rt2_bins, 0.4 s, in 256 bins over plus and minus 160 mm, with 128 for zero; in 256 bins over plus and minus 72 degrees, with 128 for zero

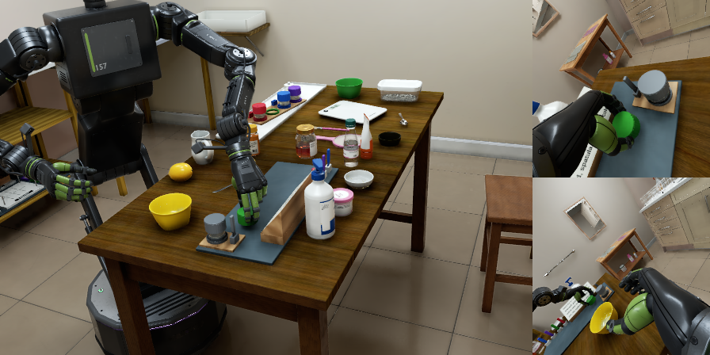R 379 -225 913, 42 87 -25, 90 -43 0, 66, tips 15 6 125, 21 87 125, 4 87 125, -12 87 122, -28 88 109. L 646 82 804, 0 1 -100, -97 24 1, 45, tips 15 -17 124, 24 -77 125, 6 -76 125, -10 -41 57, -21 -40 52. Base. Camera 1719 -520 1514, -76 47 -45, 56 82 -9

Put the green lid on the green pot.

0 128 128 128 128 128 128 78 128 128 128 128 128 128 128 128 128 128 128 128 128 128 128 129 128 184 128 128 128 175 128 128 128 128 128 128 128 128 128 128 126 126 127 127 128 128 128 128
